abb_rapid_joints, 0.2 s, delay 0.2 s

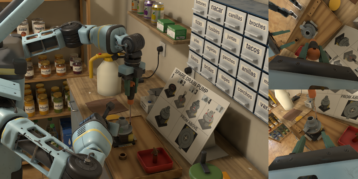R joints 73 54 -86 130 -148 38 44, 420 -78 151, 54 65 -53, 77 -64 1, 56. L joints 112 3 -96 61 -75 93 -7, 519 2 268, -1 1 -100, 90 43 -1, 32. Torso joints 517. Base. Camera 79 -1225 877, 32 85 -42, 94 -33 3
T_ROB_R: MoveAbsJ [72.7,53.9,-85.8,129.8,-148.2,37.9,44.2], vmax, fine, tool0;
T_ROB_R: g_MoveTo 55.8;
T_ROB_L: MoveAbsJ [111.6,3.3,-96.4,60.7,-74.7,92.8,-7.5], vmax, fine, tool0;
T_ROB_L: g_MoveTo 32.0;
Set_torso [517.1];
Set_base [0.0,0.0,0.0];

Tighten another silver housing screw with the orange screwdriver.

T_ROB_R: MoveAbsJ [72.7,54.0,-85.8,129.8,-148.2,37.9,44.2], vmax, fine, tool0;
T_ROB_L: MoveAbsJ [113.3,3.1,-99.2,61.2,-71.9,90.8,45.8], vmax, fine, tool0;
T_ROB_L: g_MoveTo 0.0;
Set_base [0.0,0.1,0.0];
